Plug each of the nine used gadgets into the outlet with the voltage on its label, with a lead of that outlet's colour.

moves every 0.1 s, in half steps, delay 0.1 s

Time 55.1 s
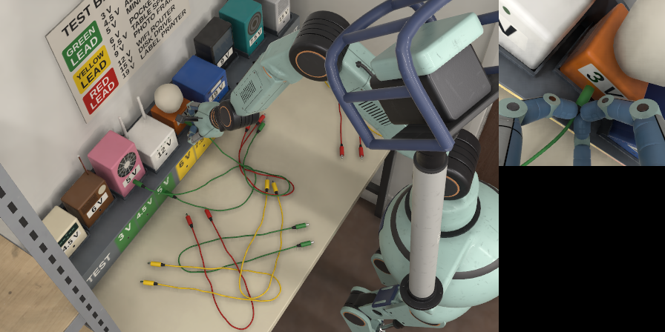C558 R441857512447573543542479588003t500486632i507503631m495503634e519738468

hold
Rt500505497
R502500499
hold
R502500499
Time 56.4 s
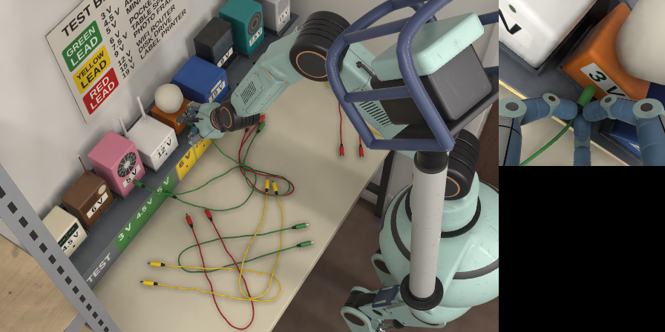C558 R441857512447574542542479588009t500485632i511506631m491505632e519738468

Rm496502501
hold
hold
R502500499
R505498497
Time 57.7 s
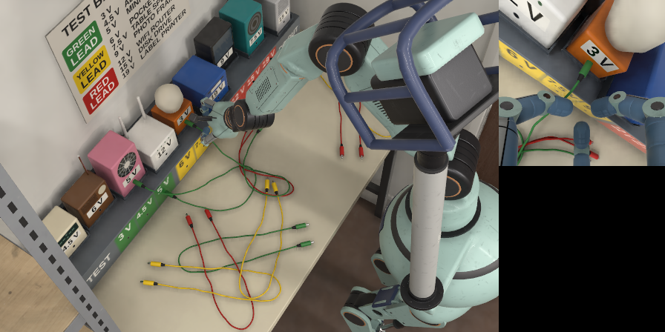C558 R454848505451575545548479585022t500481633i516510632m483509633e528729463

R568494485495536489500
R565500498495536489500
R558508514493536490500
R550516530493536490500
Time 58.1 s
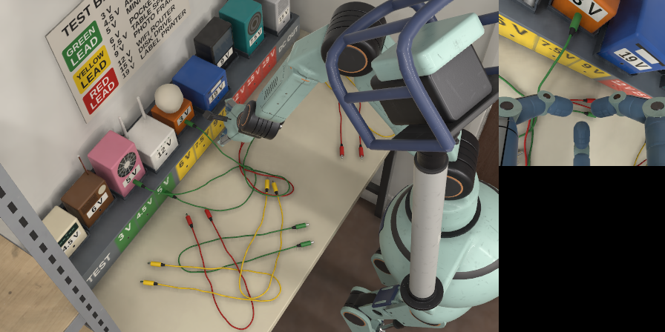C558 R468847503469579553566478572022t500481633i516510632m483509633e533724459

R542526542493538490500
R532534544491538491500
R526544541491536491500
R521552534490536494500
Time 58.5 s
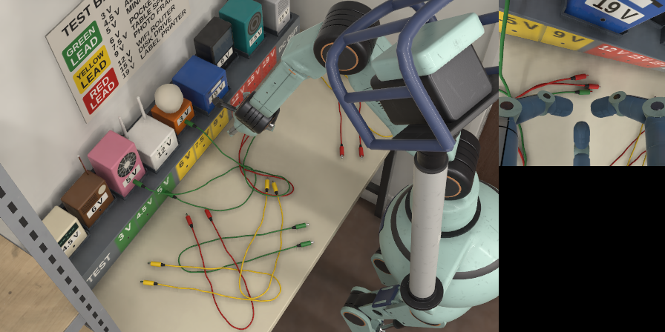C558 R478853512490584553582477552022t500481633i516510632m483509633e530727462

R514562524491534495500
R509570518491532495500
R503566510494526496500
R501554506496516497500
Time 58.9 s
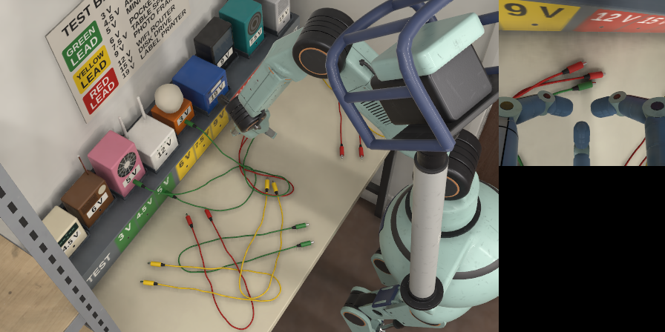C558 R481867517506588547592477532022t500481633i516510632m483509633e521737469

R501532502497508499500
R500510500
hold
hold
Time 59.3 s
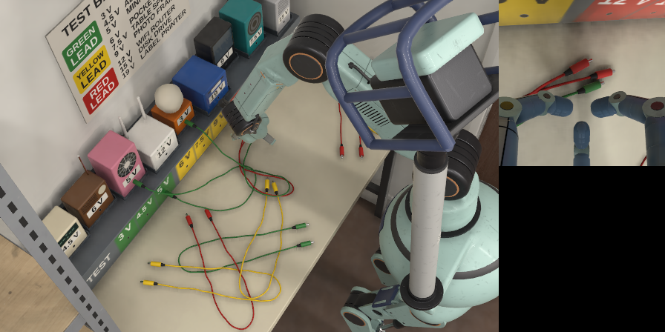C558 R481873517509588546593476527022t500481633i516510632m483509633e516743471

hold
hold
hold
R499500503
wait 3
R507508523500498500500
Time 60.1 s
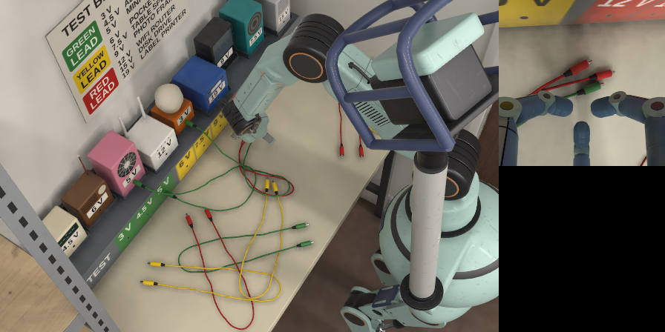C558 R481873517509588546593477527022t500481633i516510632m483509633e516743472

R512518543500496500500
R509524533
R502526513
R496524502
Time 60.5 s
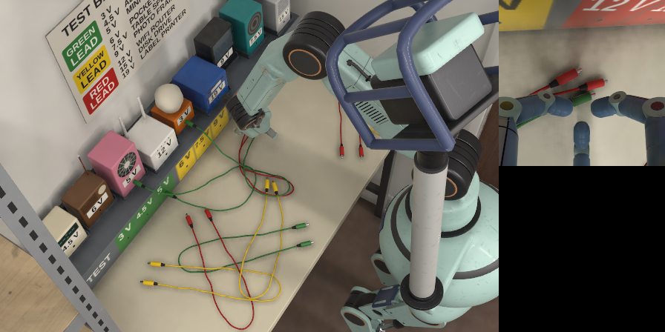C558 R482877524508589546593476529022t500481633i516510632m483509633e516747476

R496522502
R498518501
R500516500
R500510500
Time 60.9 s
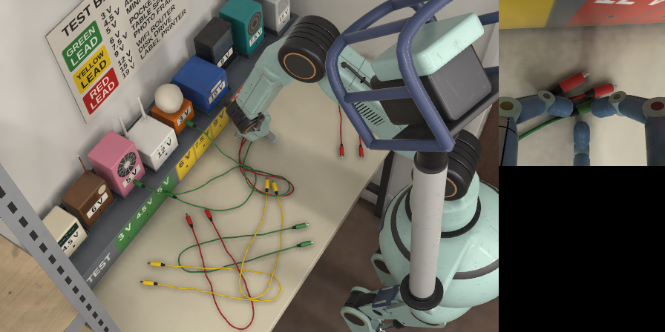C558 R482881524508588546593477528022t500481633i516510632m483509633e514750477

hold
hold
R500506500
R501510502
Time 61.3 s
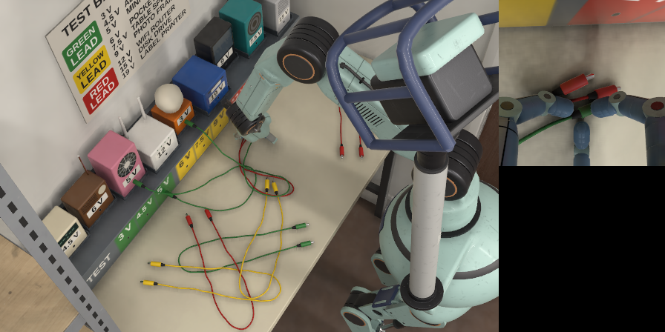C558 R482882524508589546593477529022t500482632i516510632m483509633e513750477

hold
R503510501t500504501i496497500m504497500
Rt500505501
hold
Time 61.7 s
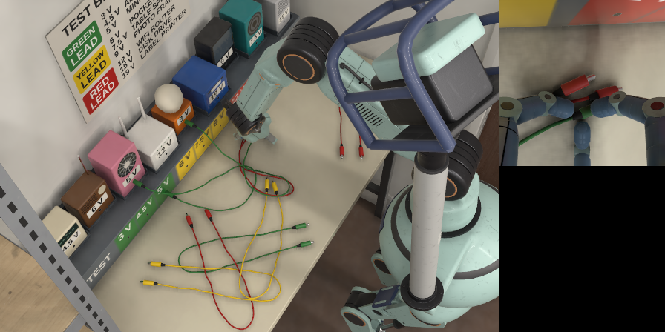C558 R481883524507589546593477529020t500483632i516510632m485510632e513751477

Rt500498501i496497500m504497500
Rt500501500i498499499m502498499
Rt500503499i495498497m505497497
Rt500504499
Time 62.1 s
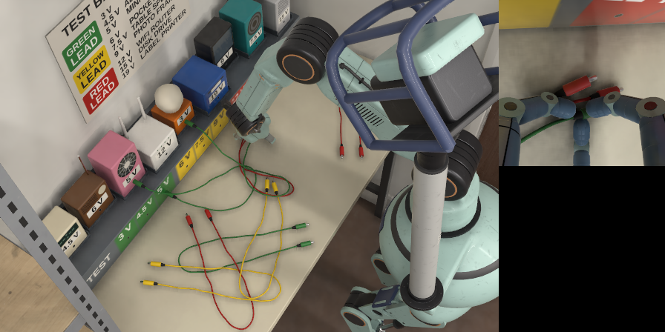C558 R481883524507589546593478529014t500484632i513506633m488506633e513751477

Ri494499497
Rt500504498i494499497m506497496
Rt500504498i493499497
Rt500504498i492498496m507497495
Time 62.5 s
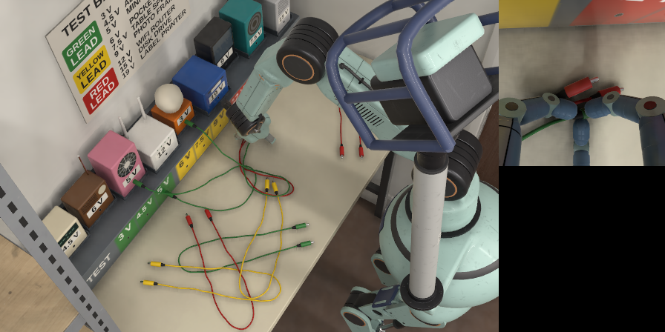C558 R481883524507589546593477529011t500486631i513504631m488506632e513751477

hold
R504506503
R503496501
R504486500
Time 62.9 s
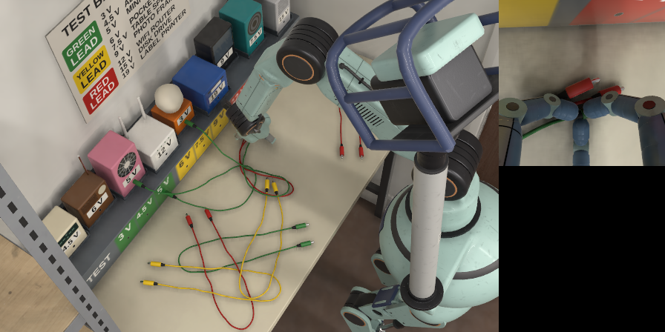C558 R481883524508589546593477529010t500487631i512503630m488506632e514750477

R506476499t500503499
R509472496t500501500i499501501m503498499
R508466494
R506464495t500501500i500501501m503498499
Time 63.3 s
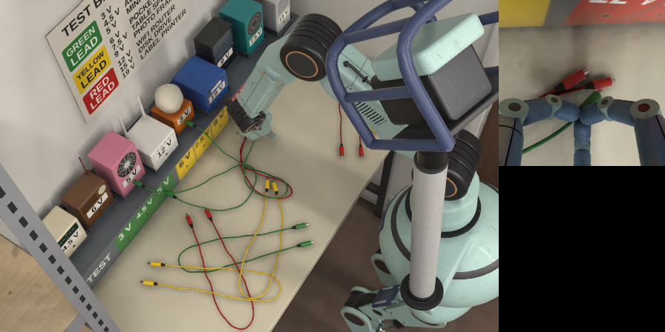C558 R483878523508588546593477529003t500489630i506503628m491506630e516747476

R505476496t500501500i500501501m502498499
Rt500502500i499500501m503498499
Ri500500501m502498499
Rt500501500
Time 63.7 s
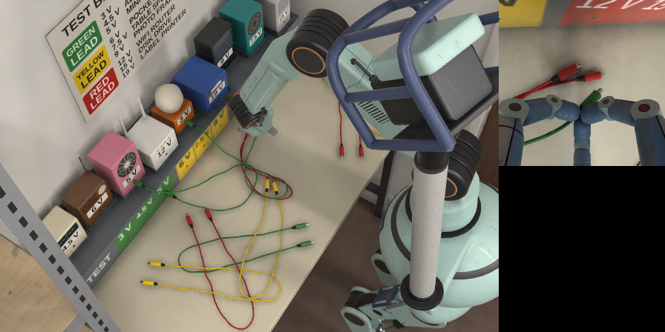C558 R484873522508588546593477529003t500489631i507504630m492505631e518743474

R498496496t500502499i499499500m503498498
R487478482502494499500t500503499i498499499m504497497
R473456462504488500500
R464440444504482500500
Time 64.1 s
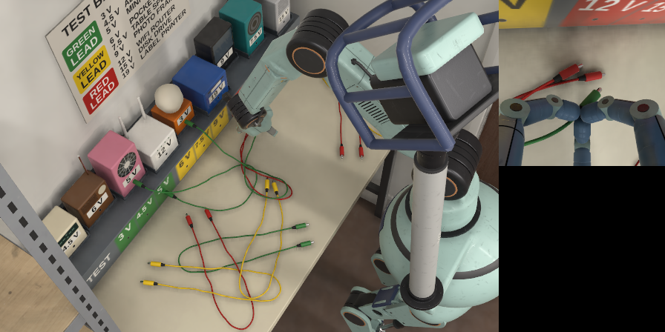C558 R481870520507588547592476531002t500489632i506503630m492505632e519740471

R458434436504478500500t500503498i498499499m505497497
R450438428504476500500
R448448423504474500500t500504498i497498499m506496496
R442462417506474499500i498499499m505496496
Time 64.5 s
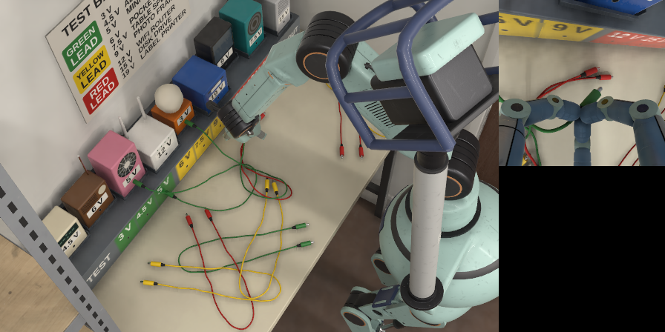C558 R473858507499586550587475543002t500490632i506503630m492505632e522733462

R441478413506472499500t500503498
R440492411504472500500t500504498m505496496
R439498409505472502500i497498499m506496496
R439500409505470502500
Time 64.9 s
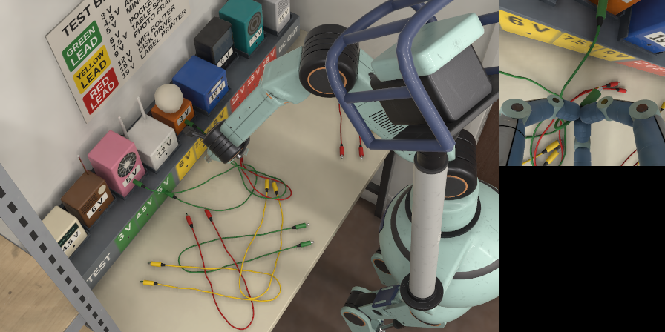C558 R460852489489584553576473559002t500490632i506503630m492505632e521732452

R440500411504470503500
R437500410504470503500
R440500411506470504500
R438502408504470505500
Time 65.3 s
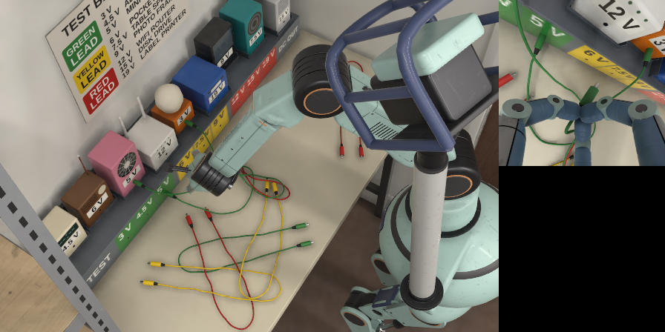C558 R446852469476582553561471573001t500490633i506503631m492506633e517734443

R440500411504470505500
R439500409504470505500
R443500418504474505500
R464500448502482504500
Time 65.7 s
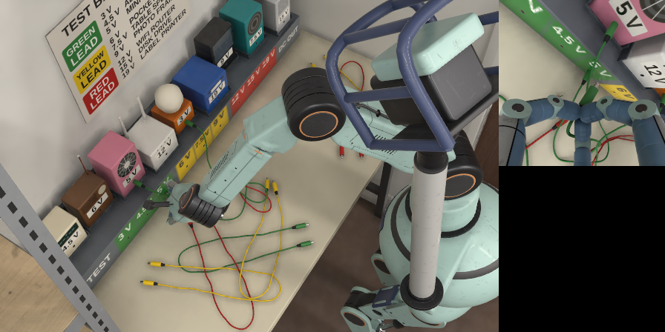C558 R431852447461578549542469585001t500490633i506503631m492506633e512740431

R489500481
hold
R501500502
hold
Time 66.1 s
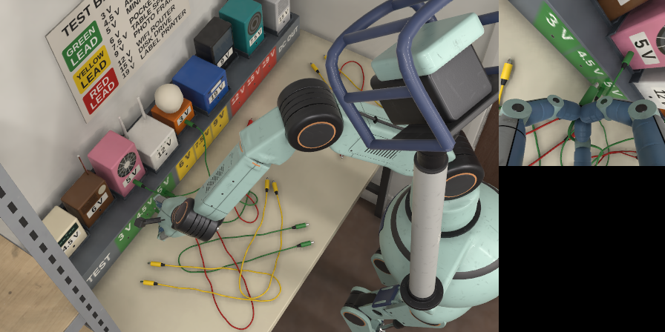C558 R428852442458578547538469587001t500490633i506503631m492506633e512741430

hold
R489486485
R476480467501498502500
R470512455504496503500
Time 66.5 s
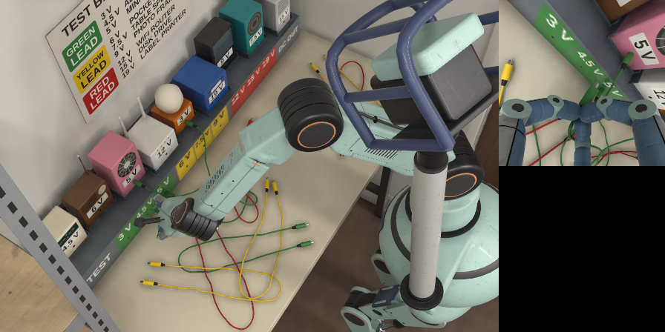C558 R426850440457578546538469587001t500490633i506503631m492506633e512741429

R466552452505496502500
R460578459504496505500
R460580472503496505500
R465572492502496504500t500505497i496498498m506495495
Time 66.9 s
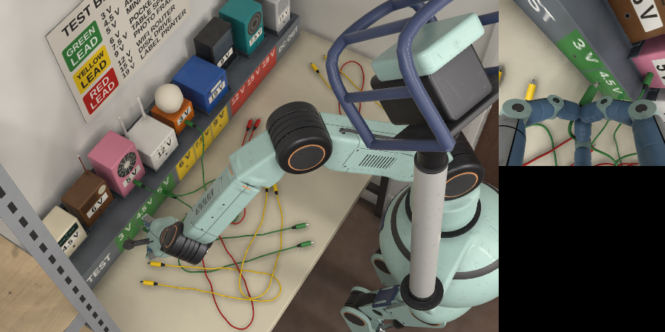C558 R419859432455575548537467587001t500490633i506503631m492506633e505751423

R468564507502496504500i495498497m507495494
R470550512t500506496
R477536511m508494494
R490520507t500505497i496498498m507495495
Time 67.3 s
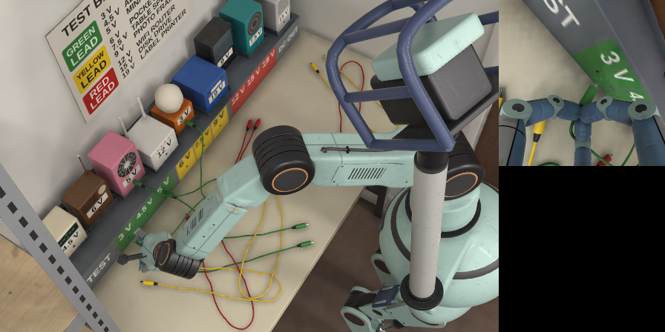C558 R411873432453574548535466587001t500490633i505503631m492506633e499765422

Rt500504498i497499499m505495496
R501500502
Rt500504497m506495495
hold
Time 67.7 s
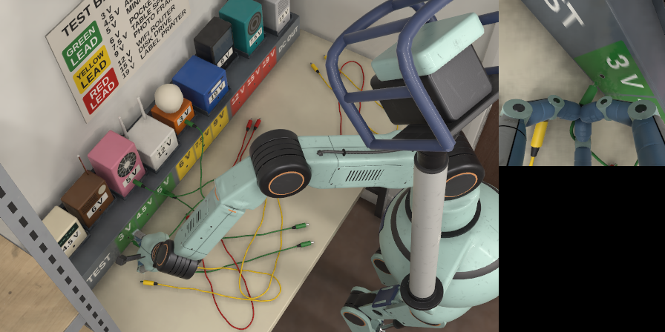C558 R410876433452574548535467587001t500490633i506503631m492506633e497767422

hold
hold
hold
R492498502505502502500
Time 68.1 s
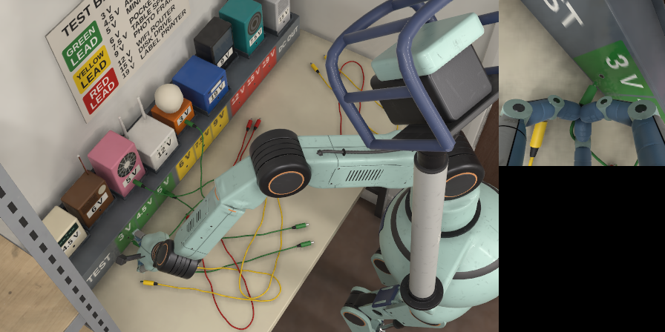C558 R410876433452574548535467587001t500490633i506503631m492506633e498767422

R487496504508504507500
R487502506
R491506509503500501500
R491504509
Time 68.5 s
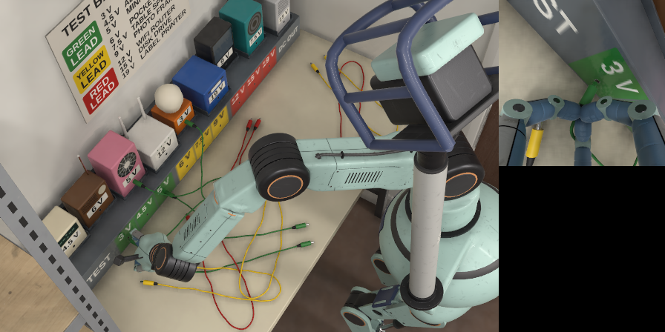C558 R408875434451571551538465586001t500490633i506503631m492506633e497770422

R490500507
R488498508t500505497i496498498
R483500510i496498497m507495494
R482500513t500506496i495497497m508494494
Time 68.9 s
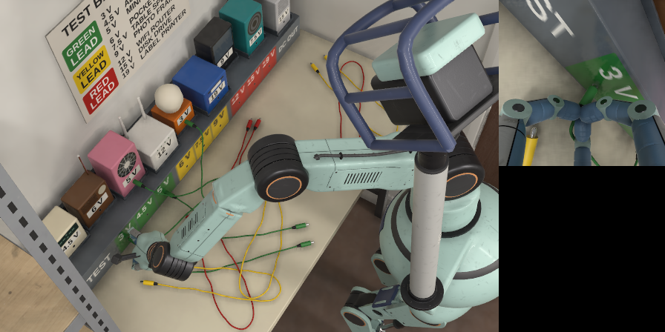C558 R406876435451571551537464585001t500490633i505503631m492506633e496771422

R480500514
hold
R490500507m510494493
R500500500
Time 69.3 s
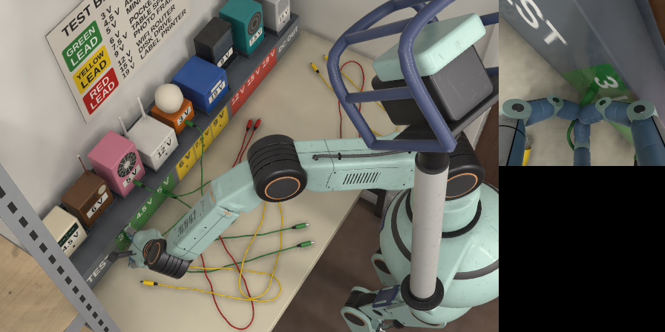C558 R404876436451571551537464586002t500490633i504502630m490506634e496773423

R507500497
R507502497
Rt500505497i497499498m507495495
R503500496
